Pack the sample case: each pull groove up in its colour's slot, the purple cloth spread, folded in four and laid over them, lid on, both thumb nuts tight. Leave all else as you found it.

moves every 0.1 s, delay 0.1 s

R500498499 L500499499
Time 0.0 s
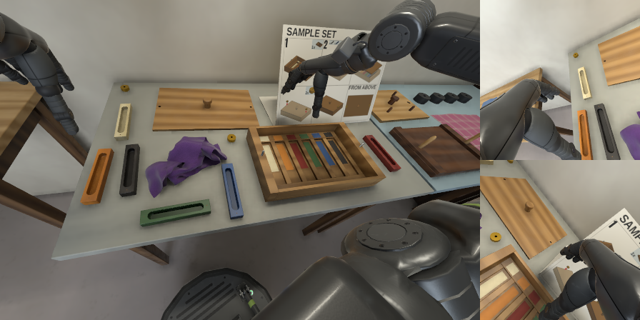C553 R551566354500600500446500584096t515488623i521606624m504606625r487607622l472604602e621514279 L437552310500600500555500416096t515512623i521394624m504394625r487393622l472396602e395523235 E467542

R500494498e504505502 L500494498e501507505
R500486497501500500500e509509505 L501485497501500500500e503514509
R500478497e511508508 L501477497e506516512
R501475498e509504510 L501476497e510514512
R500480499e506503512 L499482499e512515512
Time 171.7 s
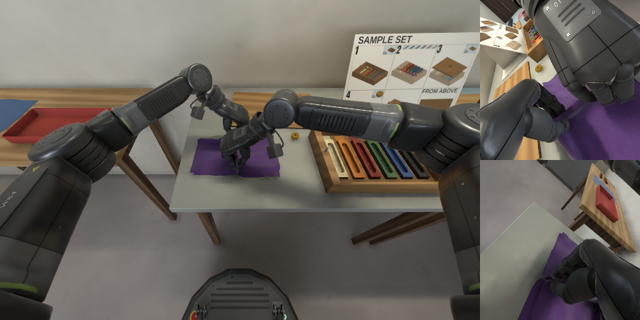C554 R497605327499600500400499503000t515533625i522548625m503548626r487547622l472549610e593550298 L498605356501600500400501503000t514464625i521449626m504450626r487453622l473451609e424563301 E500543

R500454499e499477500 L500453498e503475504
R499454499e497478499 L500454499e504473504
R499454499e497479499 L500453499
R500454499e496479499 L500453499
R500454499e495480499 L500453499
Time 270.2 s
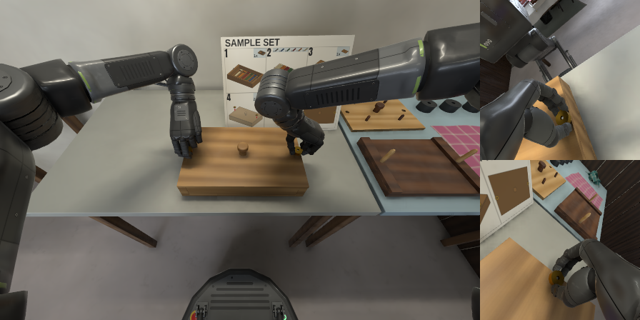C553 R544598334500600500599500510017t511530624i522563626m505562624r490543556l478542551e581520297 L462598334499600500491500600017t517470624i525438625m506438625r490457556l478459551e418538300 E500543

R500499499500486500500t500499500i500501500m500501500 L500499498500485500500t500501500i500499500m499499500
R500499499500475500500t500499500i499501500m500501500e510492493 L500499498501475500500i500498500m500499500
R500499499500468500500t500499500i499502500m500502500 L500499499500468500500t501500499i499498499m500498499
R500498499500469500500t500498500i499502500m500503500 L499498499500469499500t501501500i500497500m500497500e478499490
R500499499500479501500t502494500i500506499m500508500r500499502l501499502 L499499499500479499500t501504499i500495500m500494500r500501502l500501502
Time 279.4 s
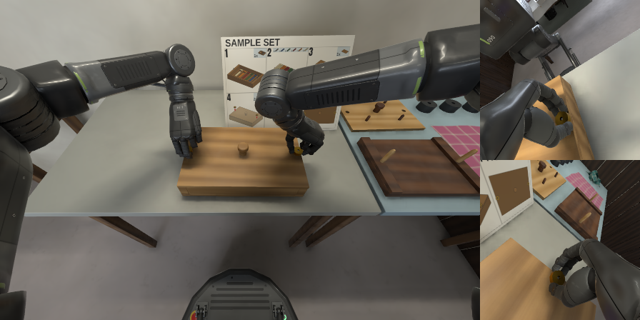C553 R544598334500600500599500510018t516530624i524562625m505563624r490543556l478542551e582520297 L462598333500600500486500599017t520470624i522439625m505438625r490457556l478459551e417539299 E500543

Lt492470487i499514495
Rt511534484i496481492
hold
L502498498500502500500
Lt492470487i498513495
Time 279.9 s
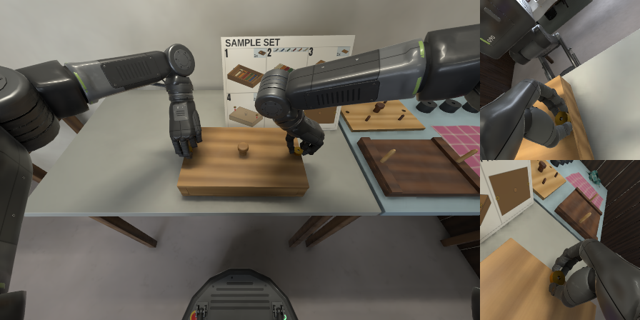C553 R544598334500600500599500510018t516530624i524562625m505564624r490543556l478542551e582520297 L462598333500600500486500599017t518470624i523439625m505438625r490457556l478459551e417539299 E500543

L502498498500503500500
hold
L502498498500503500500t491470486
hold
Rt510533484 L502498498500503500500
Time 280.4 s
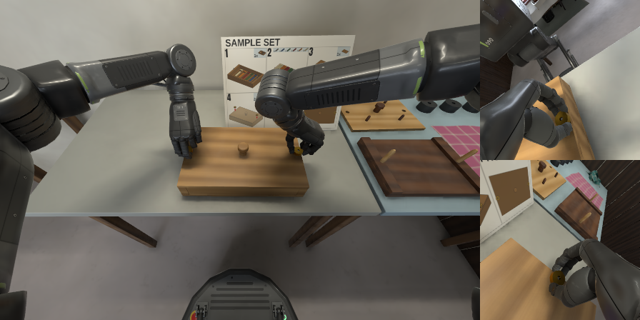C553 R544598334500600500599500510018t516530624i524562625m505564624r490543556l478542551e582520297 L462598333500600499489500599017t517470624i523439625m505438625r490457556l478459551e418539299 E500543

hold
hold
R501498498500495500500t508526490i497486495m500488495e499497499 L502497498501495500500t496477492i499509497m500512495
R501496498500489500500t503509498i499495499m500496499e501494497 L502495498501488500500t497492498i500503499m500504499
R501492499500486500500t500499500i500501500m500501500 L502491498500485500500t500501500i500499500m500499500
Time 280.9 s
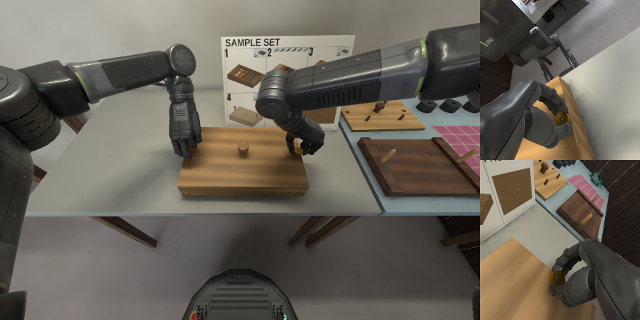C553 R544598334500600500598500517019t516530624i523563625m505564625r490543556l478542551e582519296 L462598333500600500483500599018t517471624i524440625m505437625r490457556l478459551e416539299 E500543

R501486499500486500500t499499500i500501500 L502485499500486500500t500501500i499498500
R501473499500486500500t499499500i500501500m500502500 L501473499500486500500t500501499i499498500m500499499e493489495
R502464498500486500500t500498500i500502500m500502500 L499465498500486500500t500503500i500496500m500496500r500501501l500501501e492483493
R507458497500486500500t500493500i500508500m501508500r500500503l501498504 L493459496500486500500t499508500i500490500m500490500r500501502l501502503e487479489
R514458493500486500500t500488500i500513500m501513500r500499504l500499503 L485459493500486500500t499512501i500485501m501486501r500502506l500502505
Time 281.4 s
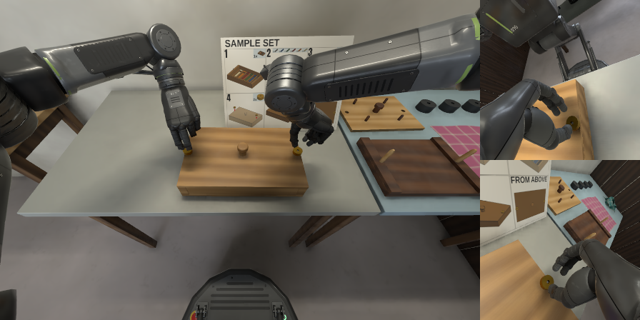C553 R545586334500600500591500541027t516526624i524567626m505568625r490543557l478541552e588512290 L462585333500600500460500592028t516476624i523434625m505432625r490458557l478460552e412533296 E500543

R528462487500486500500t499488500i500512500m501512500r500498507l501498505 L472462487500486500500i500488501m501489500r500501504
R540468481500486500500m500506500r500499504l500499503 L460468482500486500500t499506500i500493500l500500502
R547472478500486500500t500497500m500502500r500501503l500500503e554499455 L453472478500486500500r500500502l501500502e457491467
R546475478500487500500r500500502l500500502e550504454 L454475478500486500500e461493466
R530484486500492500500 L471484485r500500502e477496478
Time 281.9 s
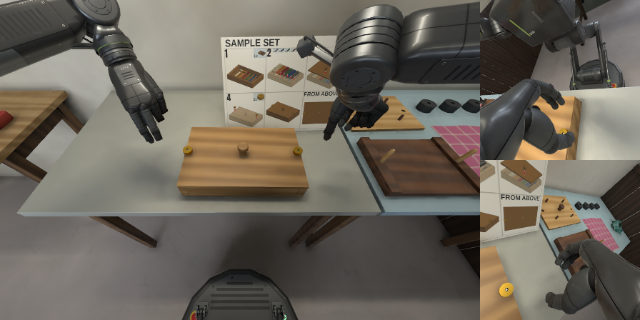C553 R561571327500600500580500560050t515514624i524579626m506579625r490542563l478540557e606508276 L445571326500600500441500581050t515486624i523421625m506421625r490459562l479461557e397528285 E500543

R513494494r500500502l500500502 L487493494r499500502l500500502
Rr500500502 L499499500499500500500
Rr500499501l501500501 Lr500500502l500500502
Rr500499501
hold
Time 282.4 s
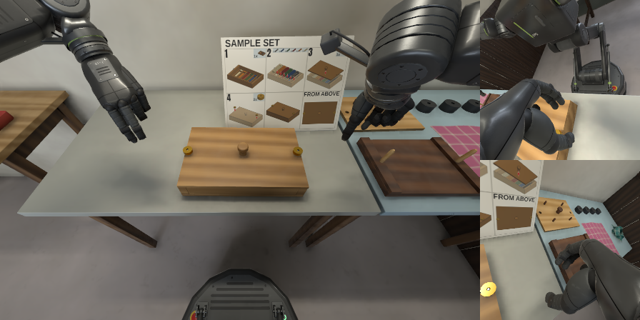C553 R567569325500600500577500563050t515514624i524579626m506579625r490540566l479540559e614510268 L440568323500600499437501578050t515486624i523421625m506421625r490459565l479461560e391527279 E500543

Lr500501501
hold
hold
hold
hold
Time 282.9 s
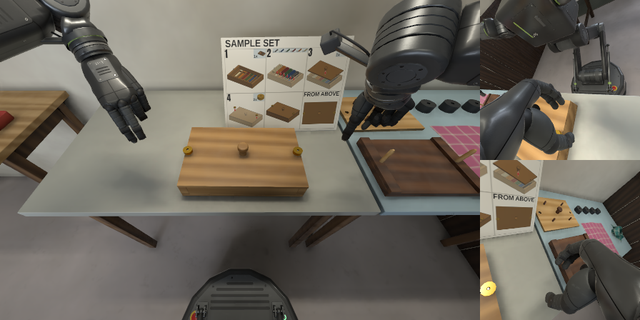C553 R566569325500600500577500563050t515514624i524579626m506579625r490540566l479540559e614510268 L440568324500600500437500578050t515486624i523421625m506421625r490460566l479461560e391527279 E500543

hold
L500499499
hold
hold
hold
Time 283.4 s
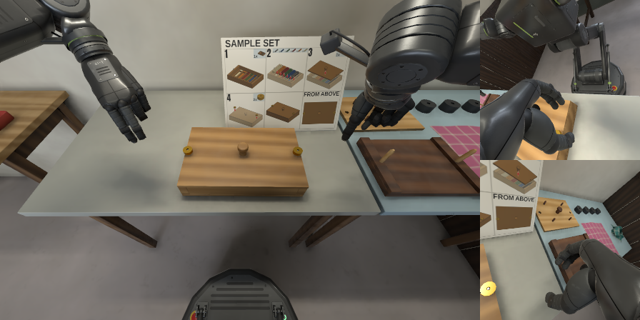C553 R566569325500600500577500563050t515514624i524579626m506579625r490540566l479540559e614510268 L440568324500600500437500578050t515486624i523421625m506421625r490460566l479461560e391527279 E500543

hold
hold
hold
hold
hold
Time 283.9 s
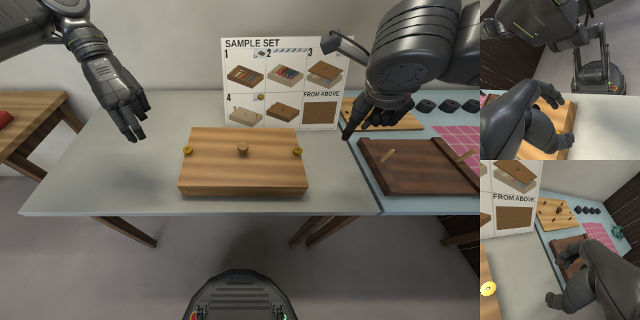C553 R566569325500600500577500563050t515514624i524579626m506579625r490540566l479540559e614510268 L440568324500600500437500578050t515486624i523421625m506421625r490460566l479461560e391527279 E500543

done
